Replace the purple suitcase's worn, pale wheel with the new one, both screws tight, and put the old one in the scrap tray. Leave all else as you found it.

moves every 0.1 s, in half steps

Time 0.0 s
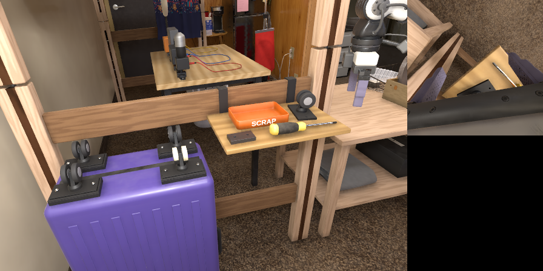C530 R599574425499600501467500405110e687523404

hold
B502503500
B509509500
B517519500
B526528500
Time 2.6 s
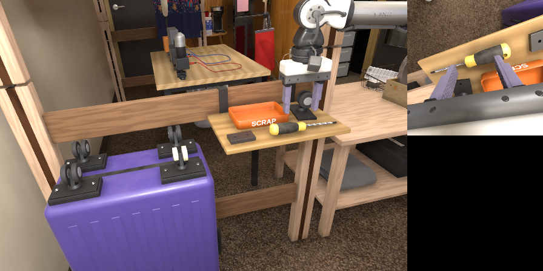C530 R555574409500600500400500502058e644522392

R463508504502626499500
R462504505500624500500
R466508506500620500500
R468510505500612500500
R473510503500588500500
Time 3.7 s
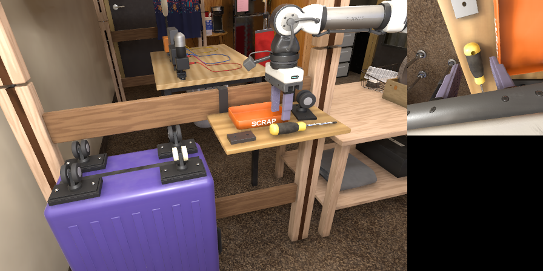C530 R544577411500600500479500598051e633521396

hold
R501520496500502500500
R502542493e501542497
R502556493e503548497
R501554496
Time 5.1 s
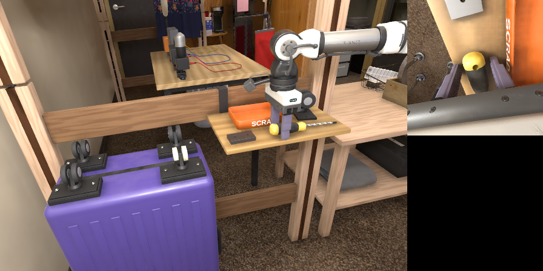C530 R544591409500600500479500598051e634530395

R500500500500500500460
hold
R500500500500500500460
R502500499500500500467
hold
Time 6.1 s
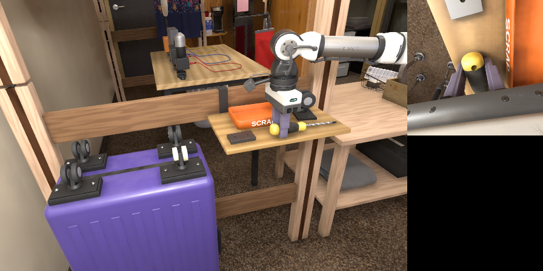C530 R544591409500600499479501598032e633538394

R500500500502500499500e488578483
Re484578480
Re480574479
R498498501500500500500e477568478
Re476560479
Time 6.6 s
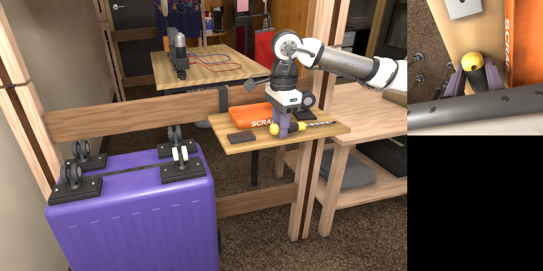C530 R544590409500600500479500598032e629557389

R500488500
R500474500499500504500
R499442504495500523500
R501416508491502546500
R510398516486504562500
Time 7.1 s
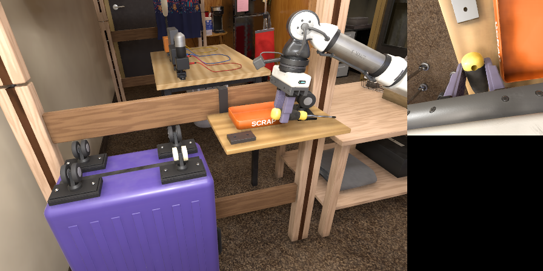C530 R544580410484599497480500598032e631561386

R519394519486506569500
R530400525487510570500
R540408528489512570500
R552420533489514570500
R562430531491516571500
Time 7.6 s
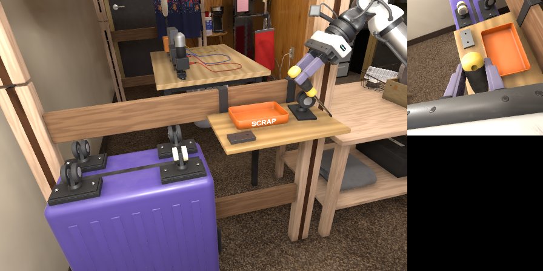C530 R553556416430571492489500599032e643573373

R569442529495518570500e494588417
R577454526497520569500e469592413
R583470519499522568500
R585482512500524566500
R578494504504524558500
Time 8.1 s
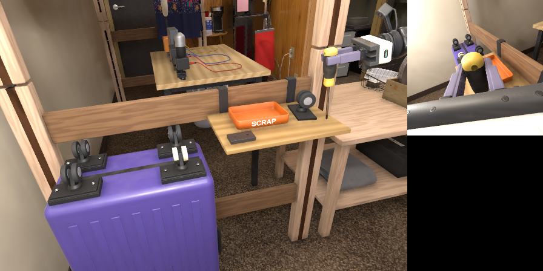C530 R573545422402517508508500600032e637595350

R563504499506520547500
R535510498504512528500
R513512500
R500510500
R500508500
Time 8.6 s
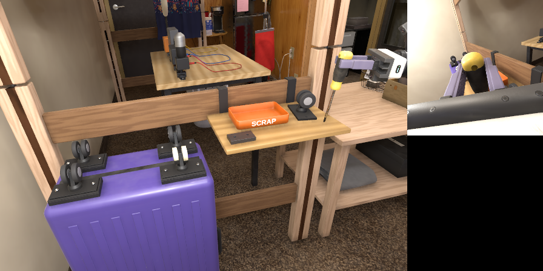C530 R582547422402494518518500598032e629603338

hold
hold
hold
R498506501498500488507
R498508501496500476500
R499510503494500464500
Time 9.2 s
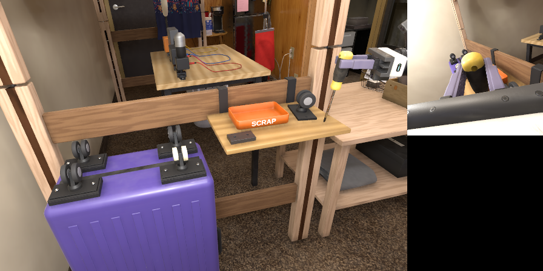C530 R582547422402500518518500598033e631602340

R499512503494500458500
R501514502492500454507e531470546
R501514502493500451500e521468552
R501514502493500450500e516464556
R500512500491500450500e516460556
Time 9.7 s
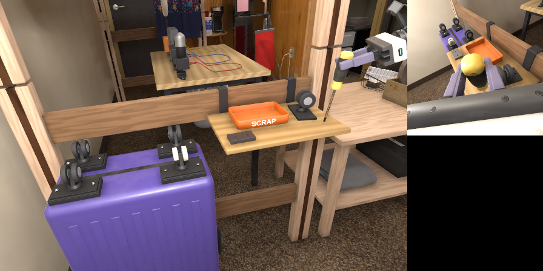C530 R582549422409538516517499598032e638594351

R502512499489500451500e514458557
R502512499489500451500
R502510499491500450500
R502510499491500450500e547430549
R504508499491500450500e563416546
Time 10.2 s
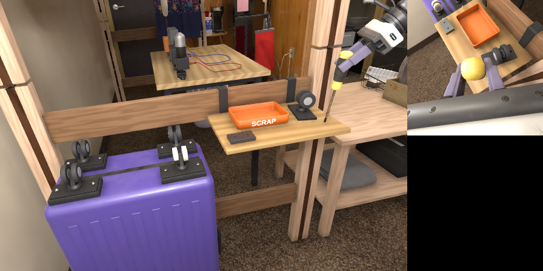C530 R583551422432572512517499599032e644581365

R506508500491502450500e566406543
R506508498492500452500e557398541
R506508498492500452500e550390540
R506508498492500452500e539384539
R506508500490500455500e526382538
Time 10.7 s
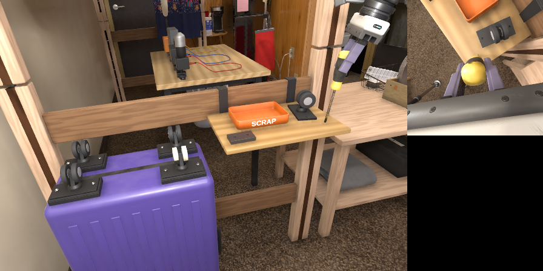C530 R584552421468594506517499598032e658555375

R504506501492500460500e515394531
R504506499493500468500e506412523
R502504499495500480500
hold
hold
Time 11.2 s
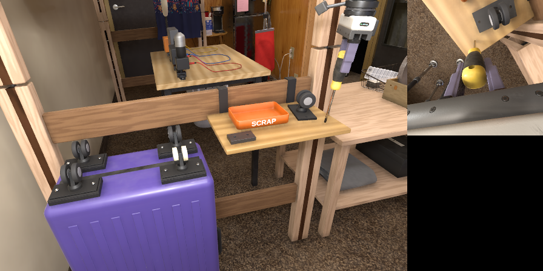C530 R585552421490599502518500598032e660537380

hold
R495490498500500500492e506478500
R488476496500502500500e508448504
R467464490500506500500e500420511
R442462485499510498500e482406521
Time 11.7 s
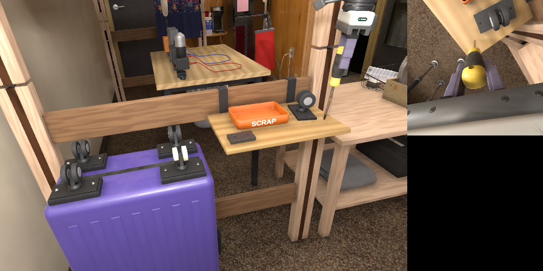C530 R584550421491600502519500598032e661528381

R404474474499516498500e461380527
R378490467499520498500e435372531
R364498463499522496500e410400538
R360498464499520498500
R360500464499520498500
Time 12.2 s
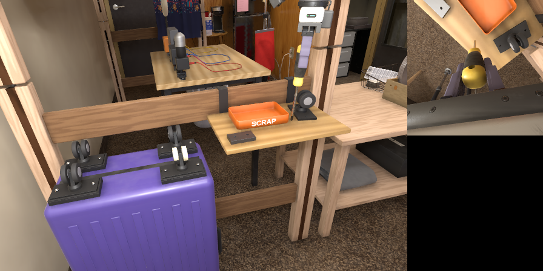C530 R552545413494600502535500594031e643502390

R360500464499522498500
R360500464499522496500
R358500465499522498500
R359500467499522498500
R361500466499522498500
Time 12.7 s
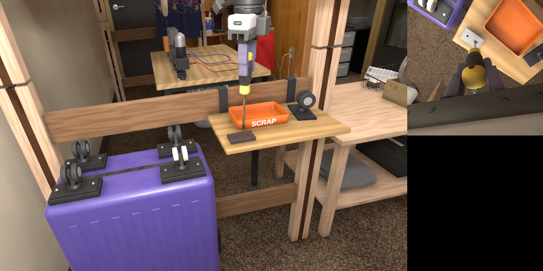C530 R517545405498600501553500585031e608497397

R363502468499520498500
R372508469499520498500
R403526477499516498500
R440544487500512500500
R471552497500510500500
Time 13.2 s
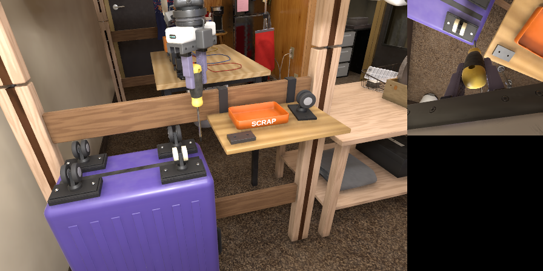C530 R489550398500600500565500576031e580499393

R489546500500508500500
R497526499
R500510500
hold
hold
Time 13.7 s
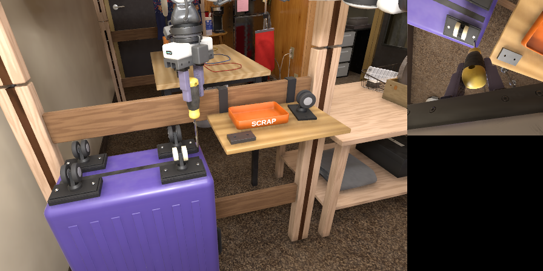C530 R488556398500600500568500573031e578502394

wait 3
R503498501
hold
hold
R500500500
hold
R497504499500520500500
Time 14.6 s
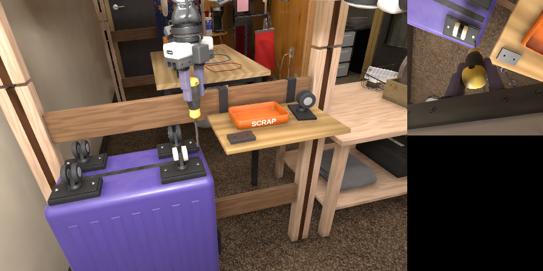C530 R488556398500600500568500573031e579502394

R495508498500556500500
R494512496500592500500
R492514496500612500500e493500498
R490516497500622500500e490500497
R489518498502626499500e490498495
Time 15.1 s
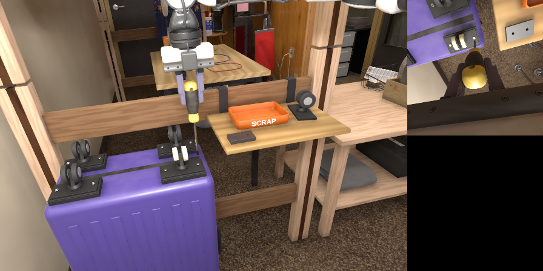C530 R486559398500600500600500505031e577502393

R489518498502626499500
R489518500502626499500
R492514501500614500500
R494512500500592500500
R496506501500560500500
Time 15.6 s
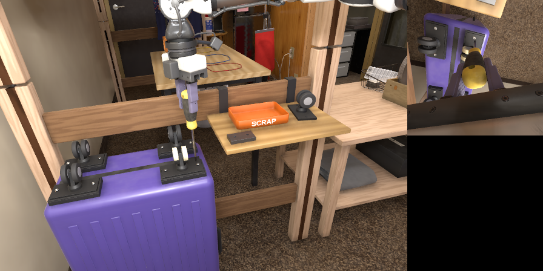C530 R484564397500600500558500418031e574500392

R498504501500528500500
R500500500500508500500
hold
hold
R503504503
R506508504
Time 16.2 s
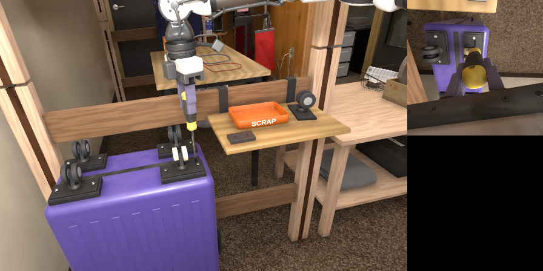C530 R484564398500600500547500412031e574500392

R506510504
R503508501
R502510499
R502512499
hold
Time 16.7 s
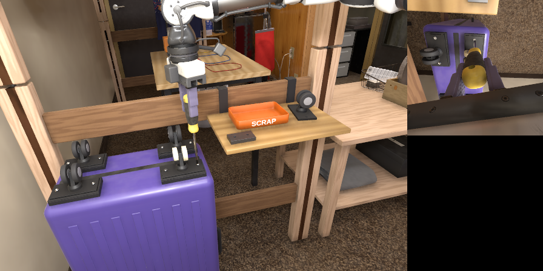C530 R485566398500600500547500412032e575501392

R501510502
hold
hold
R498498501
R496486499
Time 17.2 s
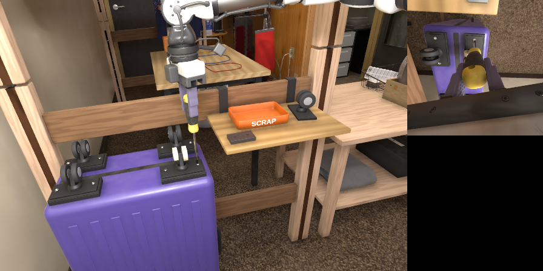C530 R484566398500600500547500412031e575501392

R496484499
R497488499
hold
hold
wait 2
R503504501
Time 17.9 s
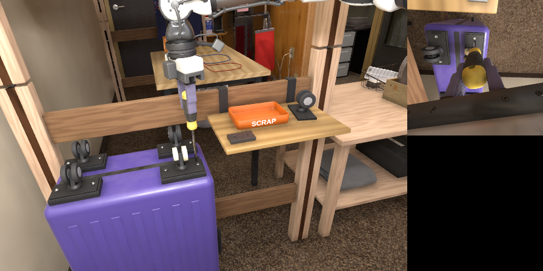C530 R484564398500600500547500412031e574500392

R505508502
R505510502
R503510501
R500510500
R500512500
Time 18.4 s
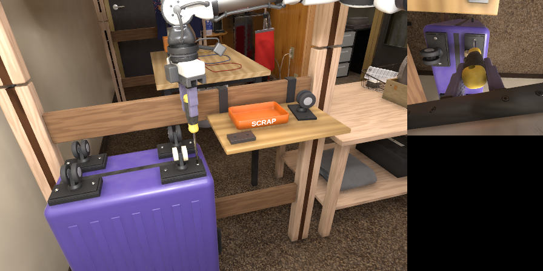C530 R484566398500600500547500412031e575501392

R500508500
hold
hold
R501506497500454500500
R502504495498406501500
R503504497498380501500
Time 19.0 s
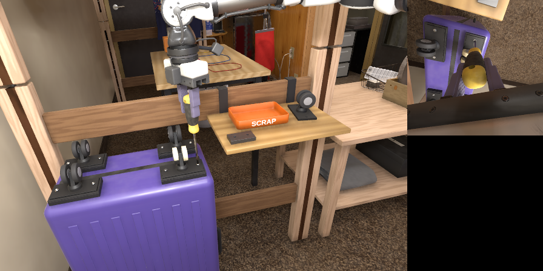C530 R485567398500600500571500430031e575502392

R505504496498378501500
R506504498498376501500
R506504498498376501500
R506504500498378501500
R504504501498378501500
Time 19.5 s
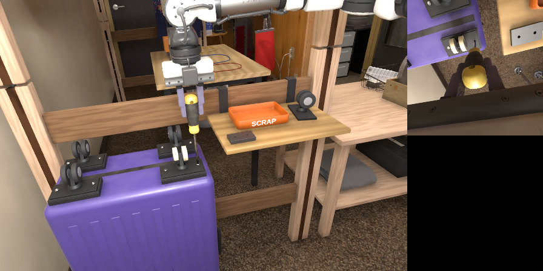C530 R486567397500600501596500528032e577505394

R505502502497378499500
R503502503497376499500
R504502505498376501500
R504502505498376501500
R502502506498378501500
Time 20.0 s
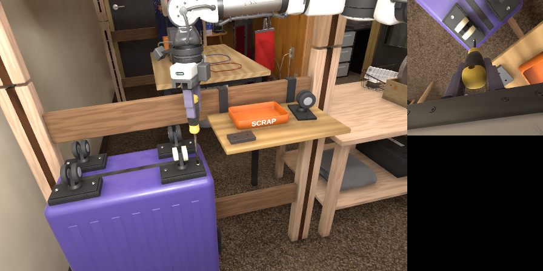C530 R487567398500600500521500598031e578508395

R500502506497378499500
R500502506497378499500
R499502504500378500500
R498502505500378500500
R496502506500378500500
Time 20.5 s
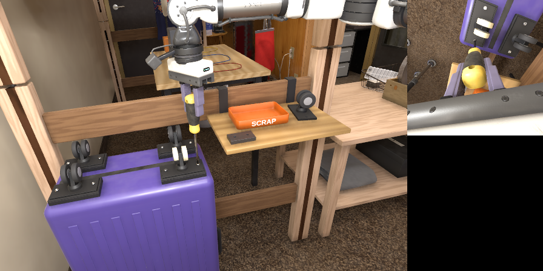C530 R487567400500600500424500565031e578510395

R495502504500378500500
R494502502500378500500
R494502502500378500500
R494502500500378500500
R494502500500380500500
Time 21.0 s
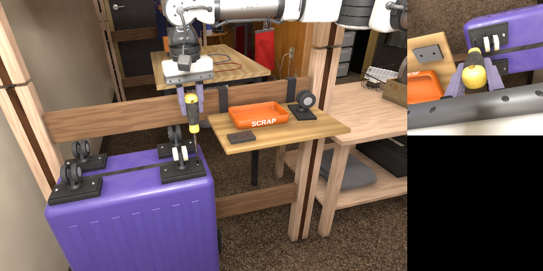C530 R486567400500600500403500475031e576512395

R495502498500380500500
R495502498500378500500
R497500497501384502500
R497498499501426502500
R498494501501478502500
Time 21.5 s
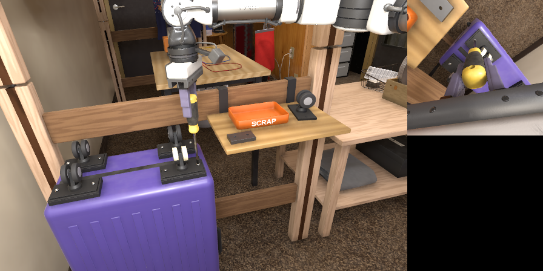C530 R485567399500600500474500404031e575513394

R499490503500544500500
R501490504503594501500
R506496504502620499500e507498502
R506500504502624499500
R505500502500624500500
